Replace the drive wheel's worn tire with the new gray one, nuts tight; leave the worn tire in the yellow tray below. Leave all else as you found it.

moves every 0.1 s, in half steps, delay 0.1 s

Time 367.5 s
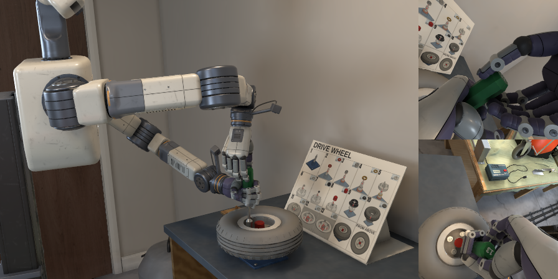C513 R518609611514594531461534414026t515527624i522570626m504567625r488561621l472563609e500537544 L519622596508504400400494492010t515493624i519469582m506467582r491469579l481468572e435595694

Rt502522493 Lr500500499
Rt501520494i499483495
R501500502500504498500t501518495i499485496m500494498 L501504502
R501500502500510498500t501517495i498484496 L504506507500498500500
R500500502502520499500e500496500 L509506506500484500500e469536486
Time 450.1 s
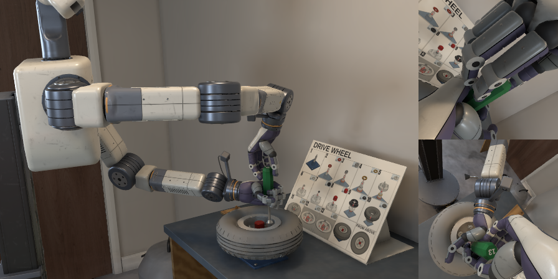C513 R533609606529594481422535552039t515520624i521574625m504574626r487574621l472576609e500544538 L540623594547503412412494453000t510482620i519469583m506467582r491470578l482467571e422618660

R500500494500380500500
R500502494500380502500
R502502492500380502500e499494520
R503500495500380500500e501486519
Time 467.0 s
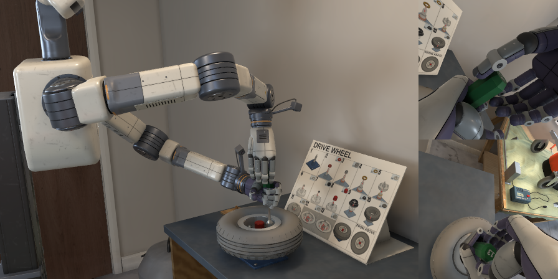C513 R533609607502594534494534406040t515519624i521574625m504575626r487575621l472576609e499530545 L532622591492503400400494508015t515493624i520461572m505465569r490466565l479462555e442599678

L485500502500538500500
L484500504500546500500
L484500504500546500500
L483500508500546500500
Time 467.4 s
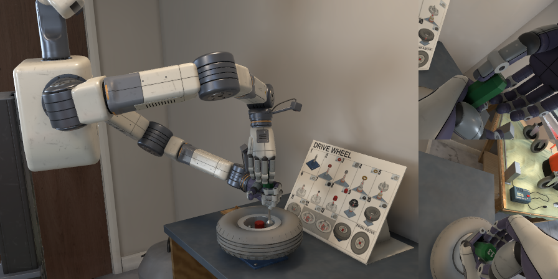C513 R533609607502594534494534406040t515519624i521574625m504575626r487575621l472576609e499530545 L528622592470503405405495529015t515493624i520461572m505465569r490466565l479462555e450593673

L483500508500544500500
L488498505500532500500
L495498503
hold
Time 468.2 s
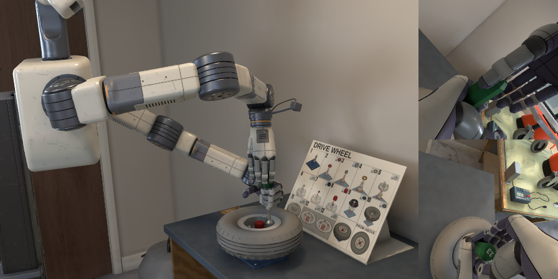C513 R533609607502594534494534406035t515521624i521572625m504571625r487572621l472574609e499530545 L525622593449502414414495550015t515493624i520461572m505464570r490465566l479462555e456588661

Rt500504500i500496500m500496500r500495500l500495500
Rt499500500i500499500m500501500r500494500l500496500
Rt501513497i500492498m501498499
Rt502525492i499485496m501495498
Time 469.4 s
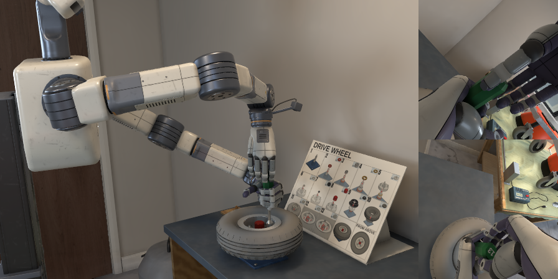C513 R533609606502594533493533406025t514528623i521568625m504568625r487562621l472564610e499530545 L525622593448503415415495552011t515493624i520467581m505467583r490468579l481466566e457587660

Rt505527490i499481494 Ll501501505
Rt504524492i499482495m500490497 Lr500501499
Rt504522493i499483495m500491497
Rt504521494i499484496
Rt504519494i499485496m501492498
hold
Ll501500501
Rt504521493 Le495508497
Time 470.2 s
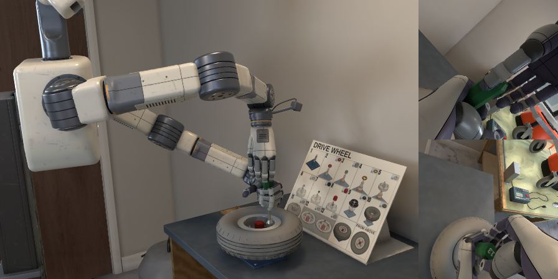C513 R533609606502594533493534406026t514527624i521568626m504568625r487562621l472564610e499530545 L525622594448503415415495552010t515493624i519468583m505467583r491469579l482468571e457587660

Rt504522493i500484495m500492497
Le492514492
Rt504523493m501491497
Le492514492
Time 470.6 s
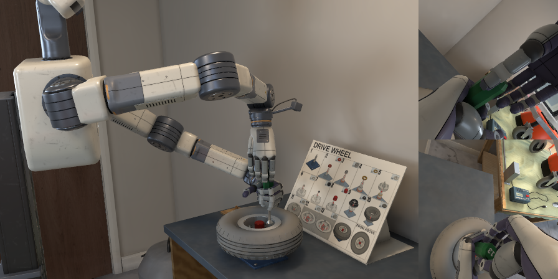C513 R533609606502594534493534406026t514527624i522568625m504568625r487562621l472564610e499530545 L525622594448503415415495552010t515493624i519468583m505467583r491469579l482468571e456589659

hold
L505502497502490500500e475532510
L514506495502472500500
L519506499500458498500
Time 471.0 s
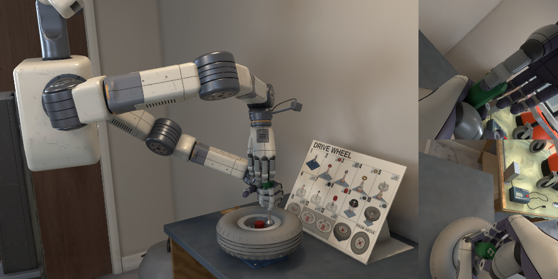C513 R533609606502594534493534406026t515527624i522568625m504568625r487562621l472564610e499530545 L526622593451503413413494549010t515493624i519468583m505467583r491469579l482468571e451594660

L523506500500448500500
L527504501500436500500e418566547
L527502499500426500500e417562534
Rt505523492 L527498501498422500500e425552518
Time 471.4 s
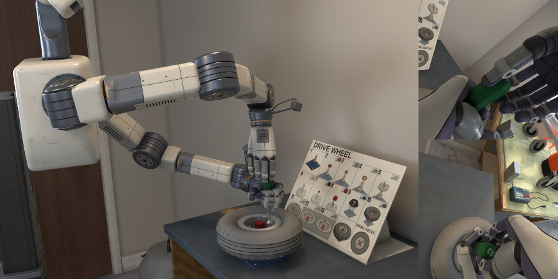C513 R533609607502594534493534406026t515527624i522568625m504568625r487562621l472564610e499530545 L532623592487504401401494513010t515493624i519468582m505467583r491469579l482468571e436607669

L528498505498422500500
L527500509498420500500
Rt504525492i498483495m500491497 L526498511500420500500
Rt504526491 L527494509500422502500e458536405
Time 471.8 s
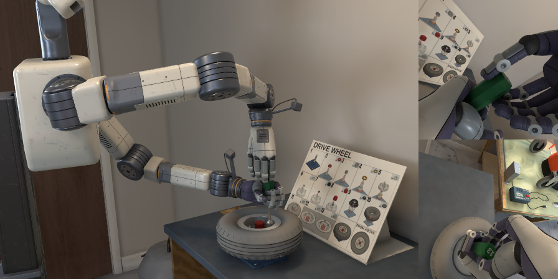C513 R533609607502594534493534406026t516527624i522568625m504568625r487562621l472564610e499530545 L539623593539503408408495461010t515493624i519468582m505467583r491469579l482468571e425615664

L523494508500432502500e473522404
Rt505525492 L513496505500458500500e487510437
Rt505523492
hold
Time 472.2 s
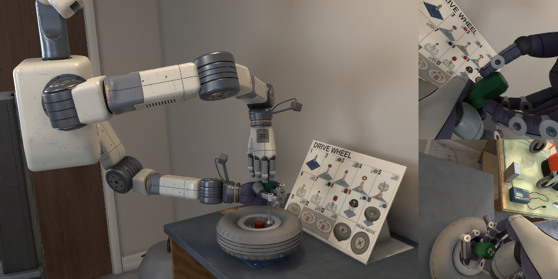C513 R533609606502594534493534406026t515527624i521568625m504568625r487562621l472564610e499530545 L544622595569504428428495430010t515493624i519468582m505467583r491469579l482468571e422618652

Rt505522493i499484495
Rt505521493 Lt500502501i500499495m500499494r500500494l500499494
Lt500500501i500499494m500501491r500502489l501501491
Li500499494m500500491r500501490l501501492
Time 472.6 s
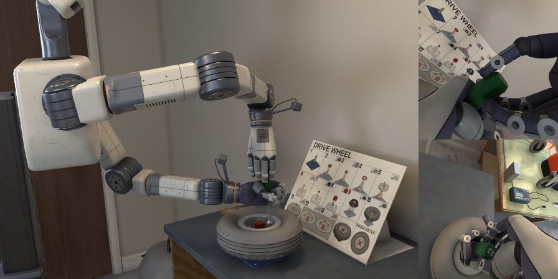C513 R533609606502594533493534406026t515527624i522568625m504568625r487562621l472564610e499530545 L544622596570503428429494430012t515494625i519468579m505467579r491469575l481467567e422618651

Lt500499500i500498495m500499493r500499492l500499493
Li500498495m500498494r500498495
Li500498495m500498494r499497495l499497496
Li500497496m500498494r499497496l499497497
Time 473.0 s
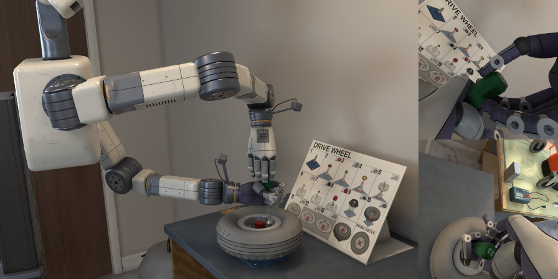C513 R533609606502594534493534406026t515527624i522568625m504568625r487562621l472564610e499530545 L544622596570503428429494430012t515493625i519465572m505466571r491469565l480466558e422618651

Li501497496m500498494r499497496l499497497
Rt505523493 Li501498495m500498494r500497496l499497497
Li501498495r500497496
Lm500497494r500496496l500499499
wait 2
Rt504519494i499487496m500493497 L493500494500520500500
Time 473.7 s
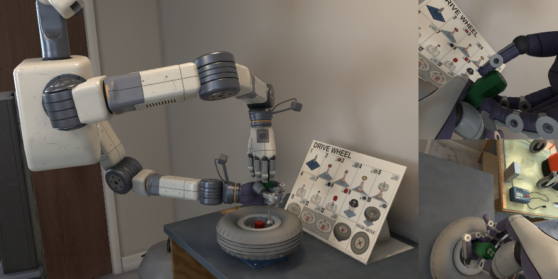C513 R533609606502594534493534406026t515527624i522568625m504568625r487562621l472564610e499530545 L544622595570504428429495430013t515493625i520464571m506466570r490468564l479462554e422618651

Rt502508498i499494499m500497499 L486500488500542500500e512492557
Rt500499500i500501500m500501500r500501500l500501500 L481500487498552500500e521482571
Rt500497500i500503500m500503500r500503500l500503500 L480500489498556500500e532472576
Rt500496500i500504500m500505500r500505500l500505500 L480500489500558500500e543460575
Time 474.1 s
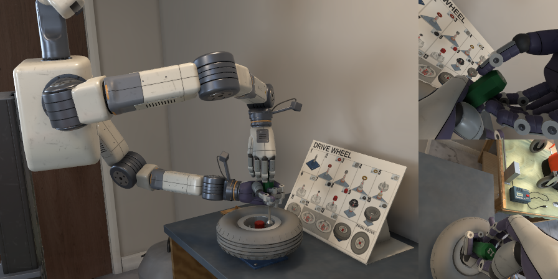C513 R533609607502594534493534406030t516525624i522570626m504569625r487563621l472565610e499530545 L540622593544503410411495455014t515493625i520463572m506464569r490466565l479462554e426615664

R500502500500500500500t499493500i500505500m500506500r500511500l500511500 L480500491500558500500e552450569
Rt500495500 L479498495500556500500e557442558
Rt500498500i499503499m500501500 L478498498500558500500e565436546
R500500498i499500499 L478500498500560502500m500497494e571430529
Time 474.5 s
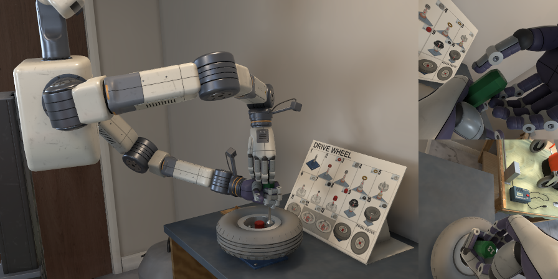C513 R533609607503594534493534406041t515519624i521575625m504575625r487573621l472576610e499530545 L534622591509503400401495491015t515493625i521462572m506463571r490465563l479462554e436605676

Ri500499500r500501500 L482500499500558502500m500499492r500499496e572430510
L487500501502540500500m500500491r500498496l501501500
Lr500498496
Ri500499500 Lr500498496
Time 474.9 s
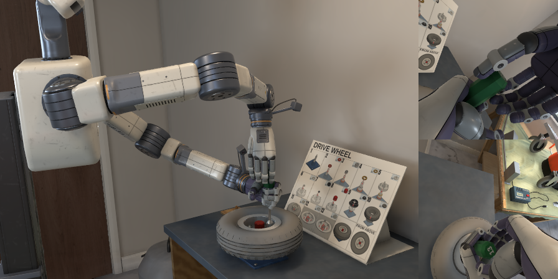C513 R533609607502594534493534406040t515520624i521574625m504574625r487574621l472576610e499530545 L530622591485503401401495515016t515493625i521462572m506462572r490465562l479462555e444597678

hold
hold
L494500499502526500500
L485500500502544500500
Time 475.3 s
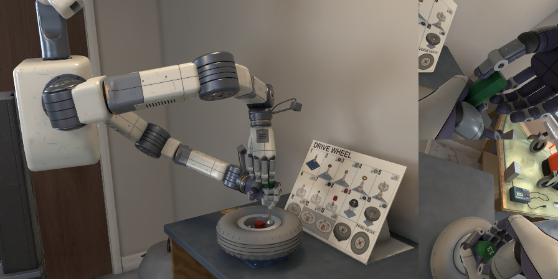C513 R533609607503594534493534406039t515520624i521574625m504574625r487574621l472576610e499530545 L529622591481502402402495519016t515493625i521462572m506462572r490465562l479463555e445596677

L483500504502554500500
L484500506502554500500
L488500505502540500500
hold
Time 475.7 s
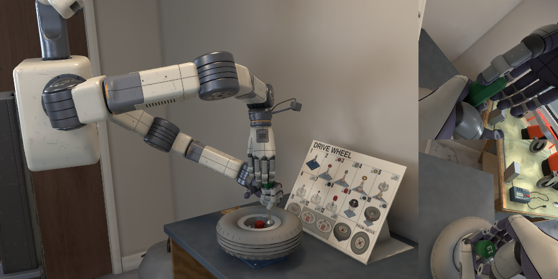C513 R533609607503594534493534406039t515520624i521574625m504574625r487574621l472576610e499530545 L526622593454502411411495546016t515493625i521461573m506462572r490465562l479463555e454589666

L496500499l499499500
hold
hold
Lr500498496
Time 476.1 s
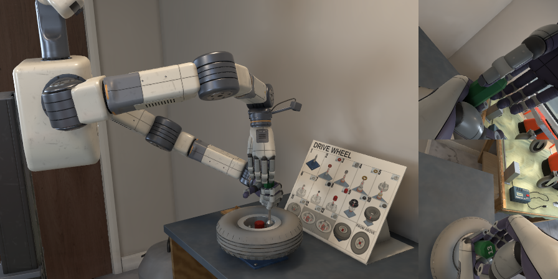C513 R533609607503594534493534406039t515520624i521574625m504574625r487574621l472576610e499530545 L525622593453502412412495547016t515493625i521461573m506462572r490465562l478462555e455589665

Lr500498495
R503502497
hold
hold
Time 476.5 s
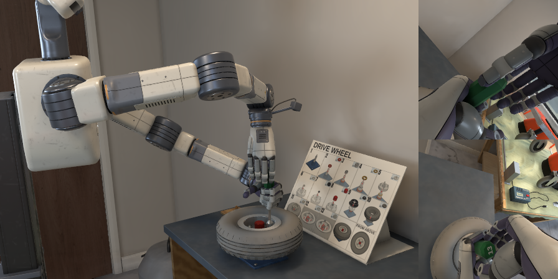C513 R533609606503594534493534406039t515520624i521574625m504574625r487574621l472576610e499530545 L525622593453502412412495547016t515493625i521461573m506462572r490465561l478462555e455589665

hold
R504502499500454500500
R508498500500408500500e499488479
R508476500500382500500e496470468
R504452499500380500500e494464459
